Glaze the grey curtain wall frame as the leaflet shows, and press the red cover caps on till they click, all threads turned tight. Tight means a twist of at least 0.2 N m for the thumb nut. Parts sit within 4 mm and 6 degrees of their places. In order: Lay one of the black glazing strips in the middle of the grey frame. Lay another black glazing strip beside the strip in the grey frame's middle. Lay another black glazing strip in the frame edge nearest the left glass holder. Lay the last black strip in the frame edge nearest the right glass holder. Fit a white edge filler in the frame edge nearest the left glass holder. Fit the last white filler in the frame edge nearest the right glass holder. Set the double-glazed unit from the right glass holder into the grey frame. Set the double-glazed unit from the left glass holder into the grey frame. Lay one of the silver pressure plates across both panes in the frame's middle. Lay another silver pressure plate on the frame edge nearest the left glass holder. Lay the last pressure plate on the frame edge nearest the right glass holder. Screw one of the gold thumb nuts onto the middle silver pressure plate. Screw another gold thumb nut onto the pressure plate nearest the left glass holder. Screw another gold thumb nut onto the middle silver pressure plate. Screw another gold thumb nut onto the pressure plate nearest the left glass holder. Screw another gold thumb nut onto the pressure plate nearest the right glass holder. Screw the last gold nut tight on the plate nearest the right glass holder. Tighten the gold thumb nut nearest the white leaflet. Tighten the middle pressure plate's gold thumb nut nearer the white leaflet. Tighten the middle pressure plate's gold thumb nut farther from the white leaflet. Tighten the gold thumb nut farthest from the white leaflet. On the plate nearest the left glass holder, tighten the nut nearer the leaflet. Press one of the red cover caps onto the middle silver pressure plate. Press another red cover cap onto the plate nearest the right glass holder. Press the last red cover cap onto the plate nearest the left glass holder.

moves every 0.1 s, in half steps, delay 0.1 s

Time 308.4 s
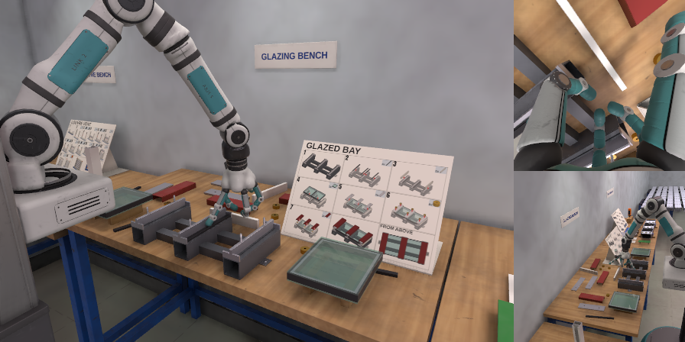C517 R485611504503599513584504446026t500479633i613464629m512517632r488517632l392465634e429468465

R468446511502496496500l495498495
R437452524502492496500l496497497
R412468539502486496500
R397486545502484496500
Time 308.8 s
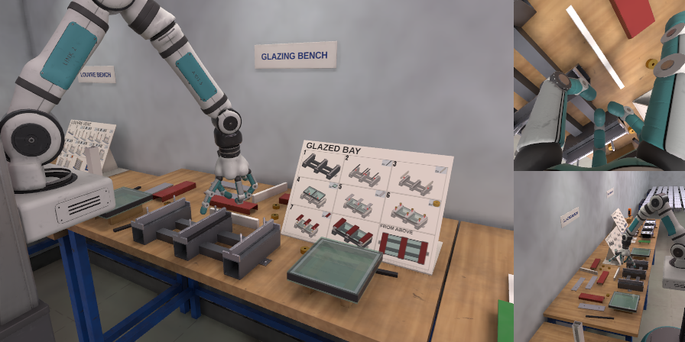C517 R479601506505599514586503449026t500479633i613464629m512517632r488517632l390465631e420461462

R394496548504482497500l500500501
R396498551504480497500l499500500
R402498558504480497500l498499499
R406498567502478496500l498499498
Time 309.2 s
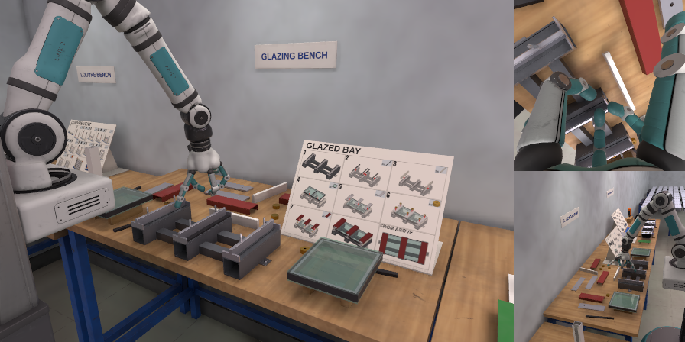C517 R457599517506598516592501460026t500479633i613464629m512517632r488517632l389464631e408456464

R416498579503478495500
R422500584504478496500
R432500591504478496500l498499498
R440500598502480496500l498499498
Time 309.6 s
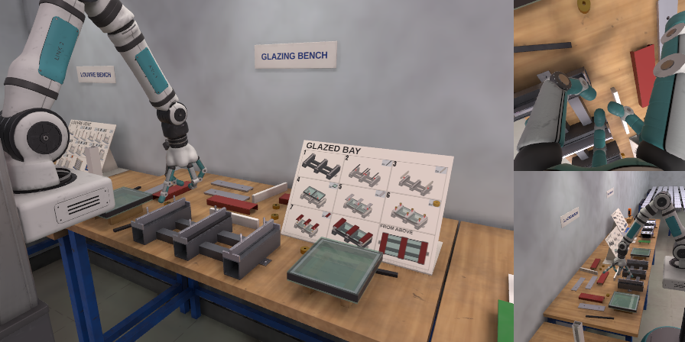C517 R438599534508598519597497475026t500479633i613464629m512517632r488517632l390464632e401456470

R444504599502482496500l496499496
R448514597504482496500l498500498
R458538575504484497500
R472560551504488497500l497499497
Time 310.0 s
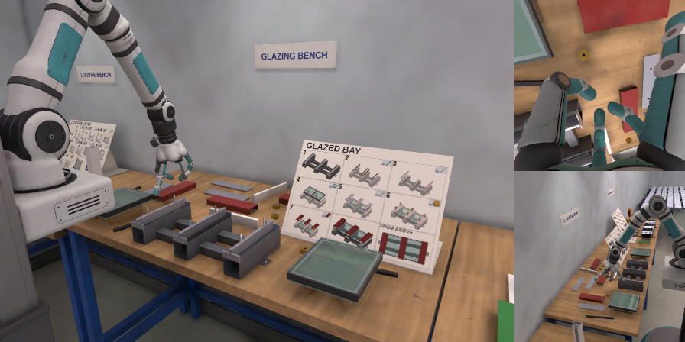C517 R426601555508597521599494489026t500479633i613464629m512517632r488517632l389464631e397461481

R488564523503492499500
R497554505
R502530496l498499498
hold
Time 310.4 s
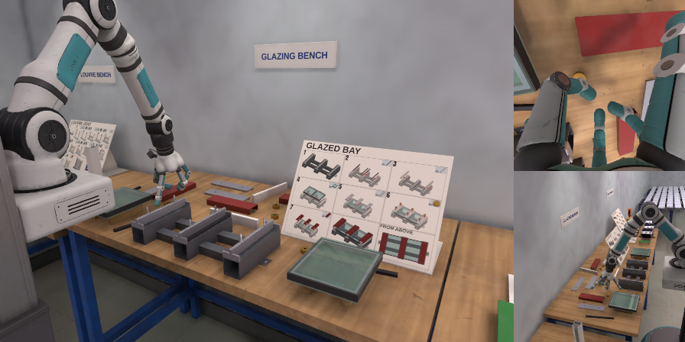C517 R422613563508597522600493496026t500479633i613464629m512517632r488517632l388464630e398469493

R500498496
hold
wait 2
R502498496
R503498495
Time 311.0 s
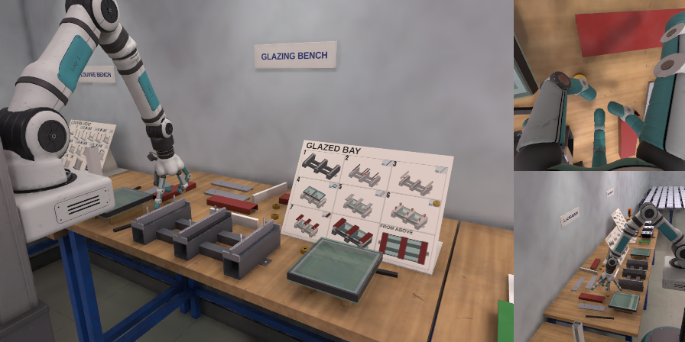C517 R422615562508597523600493496026t500479633i613464629m512517632r488517632l387463629e399470493

hold
hold
hold
R501512498
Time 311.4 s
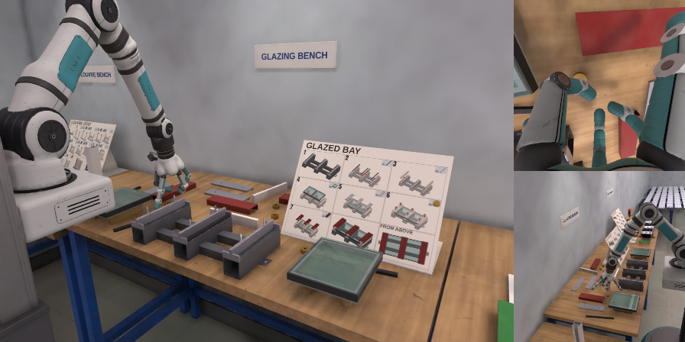C517 R422615562508597523600493496026t500479633i613464629m512517632r488517632l387463629e399470493

R499524497
R500526496
R500520496
R501514498
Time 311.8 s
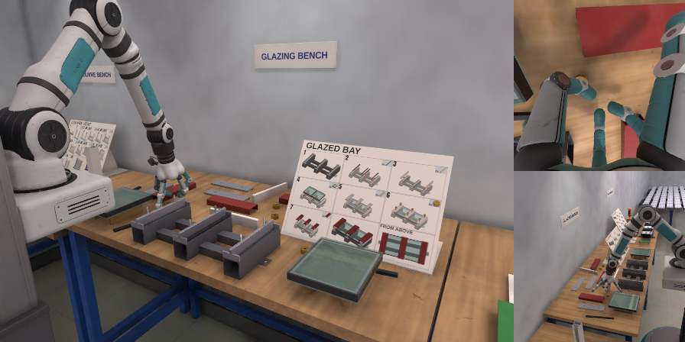C517 R422619562508597523600493496026t500479633i613464629m512517632r488517632l387463629e400472496

R503508499
R513504509l499500499
R525502521l499500499
R533500532
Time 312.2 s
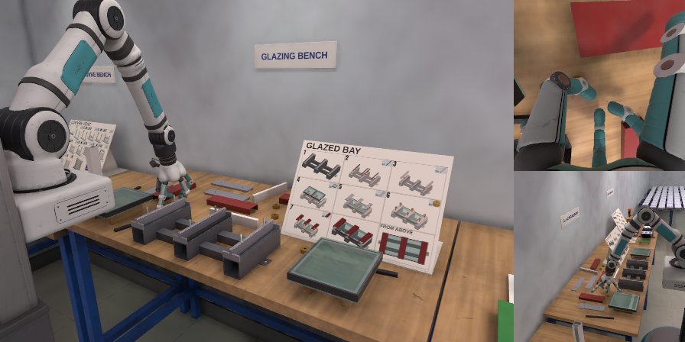C517 R424621564508597522600493496026t500479633i613464629m512517632r488517632l385462626e401474497

R537500534
R539500535l501501501
R539498535
R539498535l502501502
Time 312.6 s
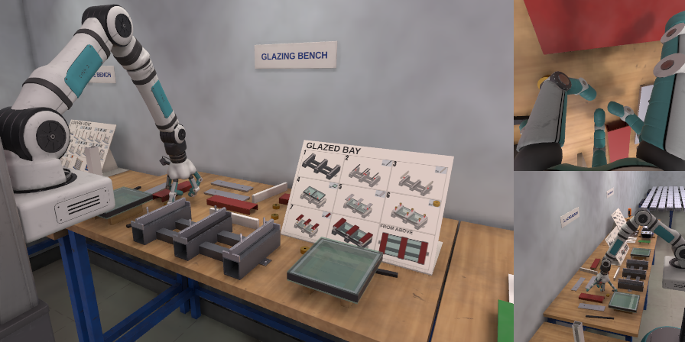C517 R432621571508597522600493496026t500479633i613464629m512517632r488517632l384462626e404478500

R536498536l502501502
R537500534l502501502
R539500535
R539500535l502501502
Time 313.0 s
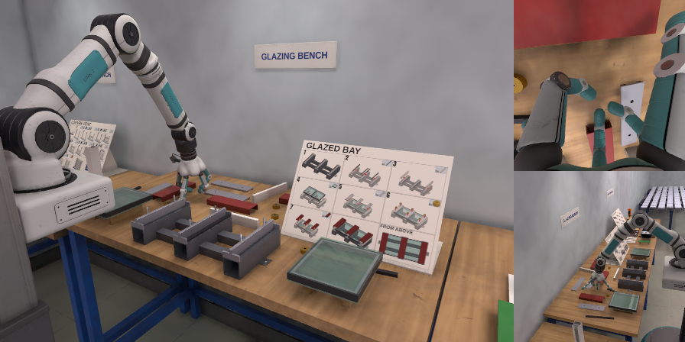C517 R439621579507597521600493495026t500479633i613464629m512517632r488517632l386463628e408483503

R537500534504498497500l503502502
R533500532
R528500525l503502502
R516502512l502501501
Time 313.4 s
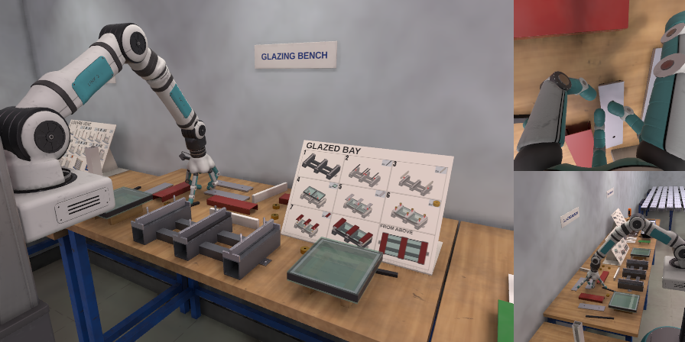C517 R447621586508597521600493496026t500479633i613464629m512517632r488517632l387464629e411489506

Rl502501501
Rl501501500
Rl500501499
Rl499500498
Rl498500497
R501498498l498499496
R501488498l497499495
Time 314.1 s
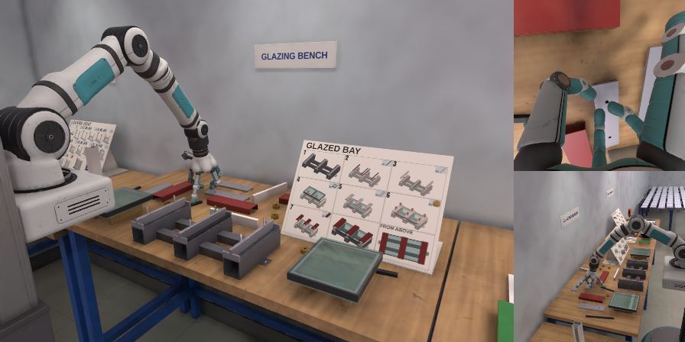C517 R448621588508597521600493496026t500479633i613464629m512517632r488517632l387464629e412490506

R498476495l496499495
R494466486l495498493
R488466470502506501500l497499497
R476476446496522507500
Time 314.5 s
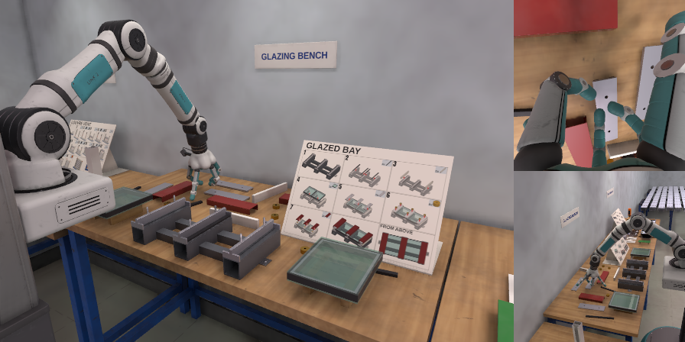C517 R447616586508597523600492496026t500479633i613464629m512517632r488517632l387463629e411487504

R467488423492540512500l499499499
R462496414486558515500l499500499
R460500413482570518500
R463506417480572517500l501500500
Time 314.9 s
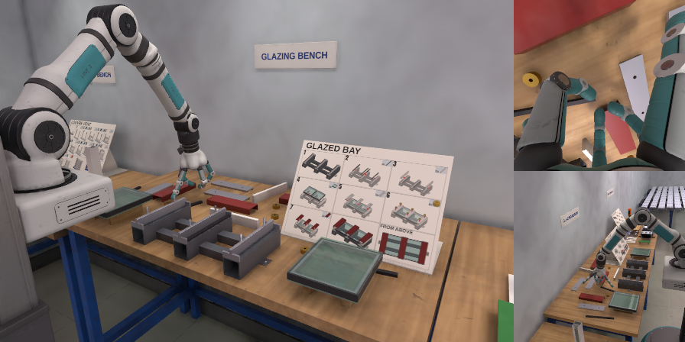C517 R440614570506599513593500463026t500479633i613464629m512517632r488517632l387463629e408478498

R468512424483564512500
R477520444487546507500
R485522463491526504500
R493514483495512502500l500500501
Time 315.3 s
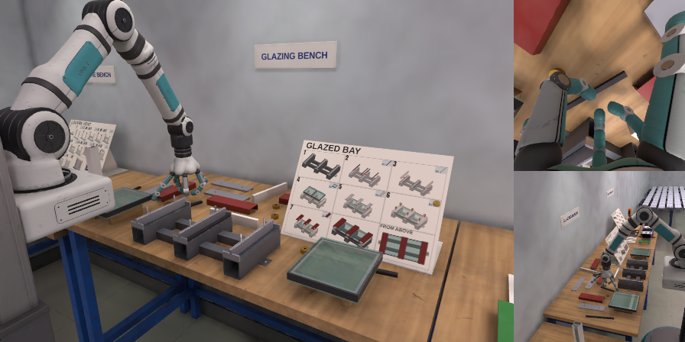C517 R433618556501600501570500429026t500479633i613464629m512517632r488517632l388463629e407475496

hold
Rl500500501
hold
R501504498
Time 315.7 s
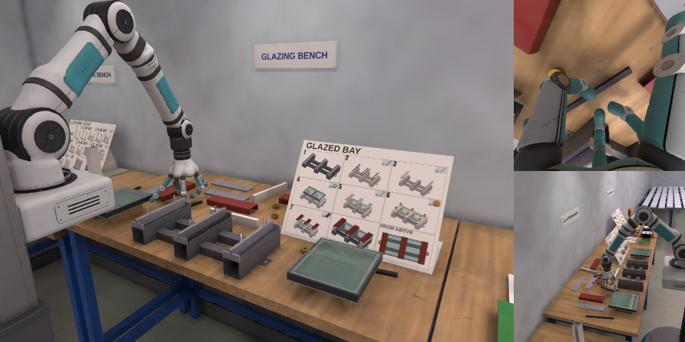C517 R433619555500600500568499427026t500479633i613464629m512517632r488517632l387463629e407476497

R504522497l499500499
R504538497502498501500
R502542496
R501536498
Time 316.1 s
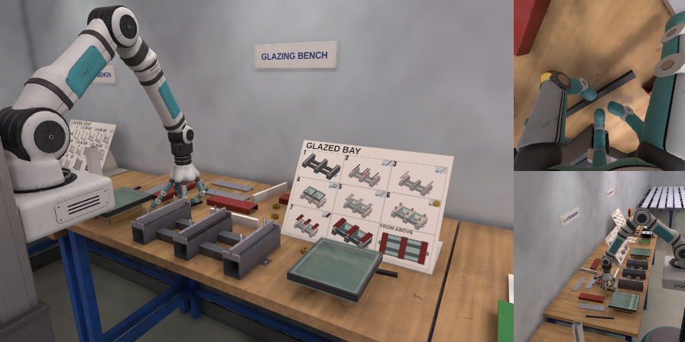C517 R433625555500600500569500427026t500479633i613464629m512517632r488517632l389464631e408479499

R499520497500500500500
hold
hold
R502500496
R502502496t500504500m498497500r502497500
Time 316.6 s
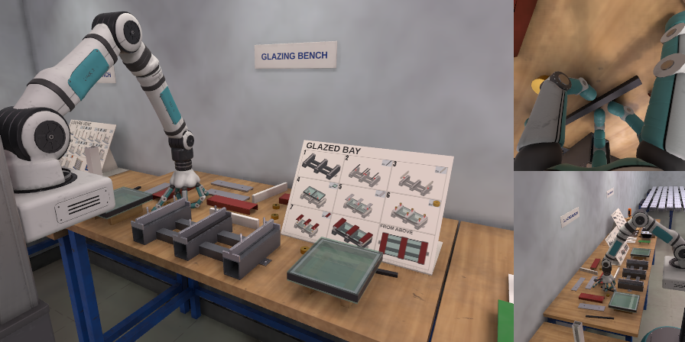C517 R433628555500600500569500427026t500479633i613464629m512517632r488517632l389464631e409482501

R501502498t500505500m497496500r502496500
hold
Rt500504500m497496500r502496500
Rt500504501m498497501r503497501
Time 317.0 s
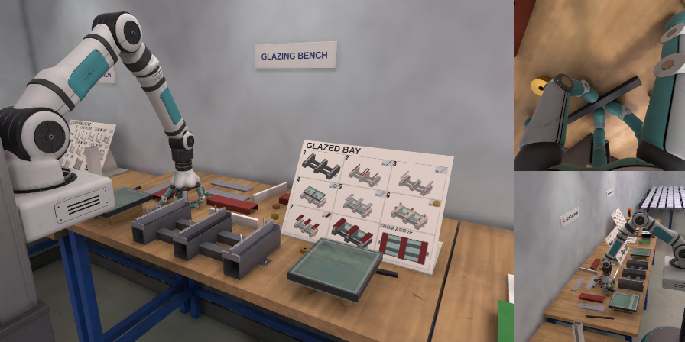C517 R433629555500600500569500427018t500484632i613464629m510514632r490514632l389464631e409482502

Rt500504501m498497501r503497501
Rt500499501m499499501r503497501
Rt500501499m499499499r500499499l499500499
Rt500503497i496501504m498497497r501498497l501500501
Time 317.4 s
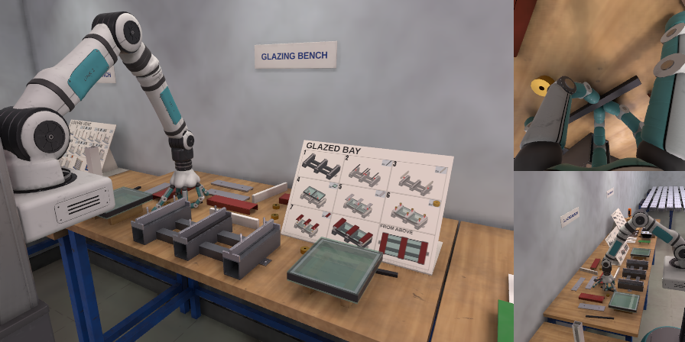C517 R433628555500600500569500427012t500486633i613464629m508512633r492512633l389464631e409482501

Rt500506495i494502505m497496496r502497496l505502504
Rt500505496m498497497r502497497l507502506
Rt500505497i502499498l498499498
Ri502499498m498496498r502496498l498499498
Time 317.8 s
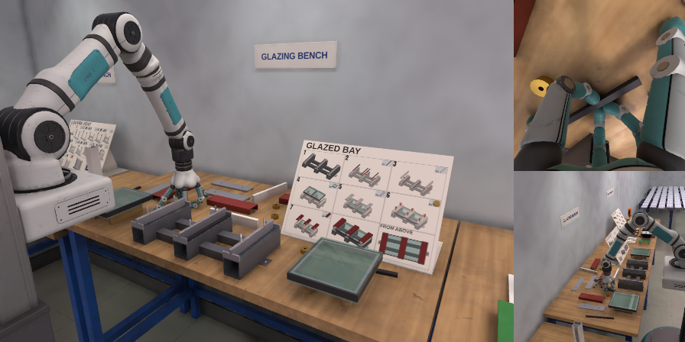C517 R433629555500600500569500427011t500487631i609465633m508511632r492511632l391465633e409482502

Rt500504498
Ri502499498m499497499l498500498
Rr501497498l498500498
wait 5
R501476498
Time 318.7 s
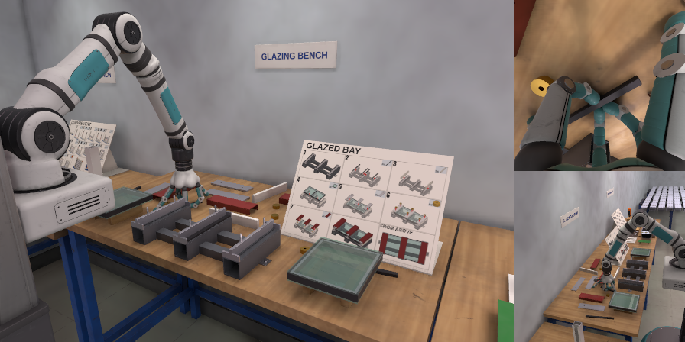C517 R433629555500600500569500427010t500487632i612463629m508511632r492511632l391465633e409482502

R501448498500494500500
R499414497496470494500i502500498l498499498
R498396495492444489500l498499498
R496390489487422489500
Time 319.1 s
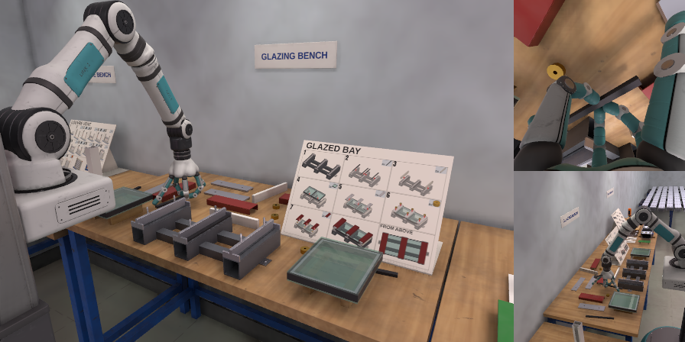C517 R433616555503600499579497438011t500487632i613463629m508511632r492511632l392465634e406476497

R494398477483412489500i501499498l498499498
R488418456479410489500
R482442437476410490500i500499500m499498499
R481466426472410493500
